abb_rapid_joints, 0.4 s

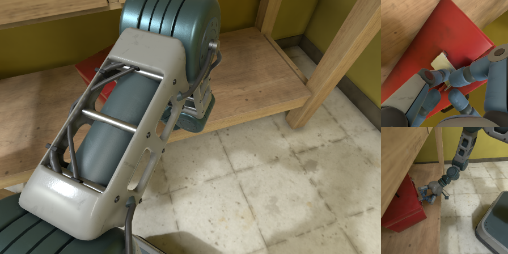R joints -24 19 69 105 -55 -21 -70, 612 365 363, 34 80 -50, 20 46 87, 2, tips 0 0 157, 21 0 124, 0 21 125, -21 0 124. Torso joints 173. Camera 281 -37 893, 47 28 -84, 47 -88 -3
MoveAbsJ [-24.5,19.4,69.2,105.2,-54.8,-21.2,-70.1], vmax, fine, tool0;
g_MoveTo 1.9;
Set_thumb [0.0,0.3,157.4];
Set_index [21.1,0.0,124.4];
Set_middle [0.0,21.2,124.8];
Set_ring [-21.1,0.0,124.4];
Set_torso [173.4];

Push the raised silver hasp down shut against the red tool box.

MoveAbsJ [-19.2,20.7,67.2,112.9,-58.1,-18.8,-78.9], vmax, fine, tool0;
g_MoveTo 1.7;
Set_thumb [0.0,0.0,157.3];
Set_index [21.3,0.0,125.0];
Set_middle [0.0,21.7,125.5];
Set_ring [-21.3,0.0,125.0];
